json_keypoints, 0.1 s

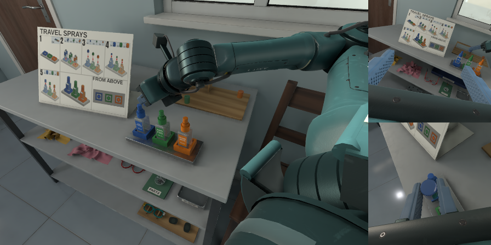R 465 -251 176, 76 10 -64, 13 -99 0, 24. L 342 312 284, 71 -70 -7, -70 -71 3, 110. Base. Head -41 40. Camera 93 -56 431, 58 -50 -64, -66 -75 0
{"right": {"points": [373.5, -262.6, 253.4, 461.7, -229.0, 176.2, 467.4, -272.3, 176.2]}, "left": {"points": [257.3, 396.7, 292.0, 296.5, 266.1, 285.7, 387.9, 358.5, 281.6]}, "base": [0.0, 0.0, 0.000], "head": [-0.720, 0.699]}

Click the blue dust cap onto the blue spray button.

{"right": {"points": [398.2, -260.6, 247.0, 487.9, -238.7, 169.7, 490.5, -258.7, 169.7]}, "left": {"points": [257.5, 396.7, 291.9, 296.7, 266.1, 285.6, 388.1, 358.5, 281.4]}, "base": [0.0, 0.1, 0.000]}
